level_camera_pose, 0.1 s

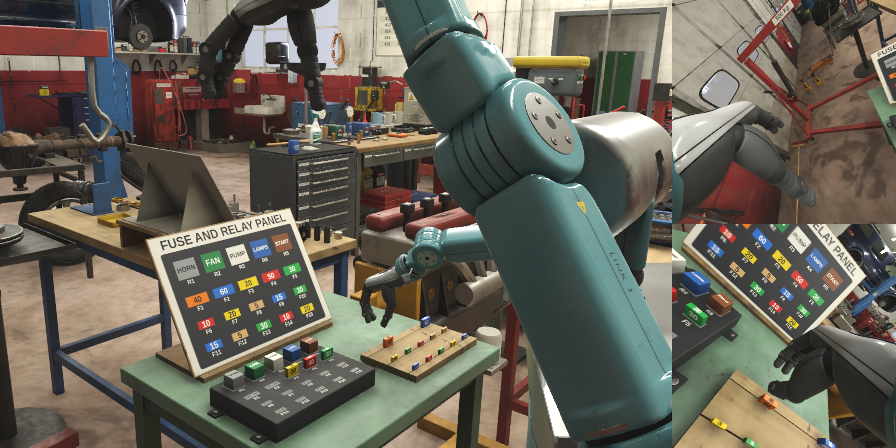R 102 551 1302, -5 100 4, -74 -7 67, 21, tips 15 29 124, 24 64 126, 7 65 125. L -77 31 689, -10 100 2, 98 10 -19, 96, tips 15 12 123, 21 -106 124, 4 -106 125. Base. Camera 639, 0 25 97, 100 -2 0
R525638575495600504426493567021t500500500i500500500m500500500 L481508422490600502598510481096t500500500i500500500m500500500 B500500500

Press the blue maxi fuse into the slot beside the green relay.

R535638585495600505426493567021m500500501
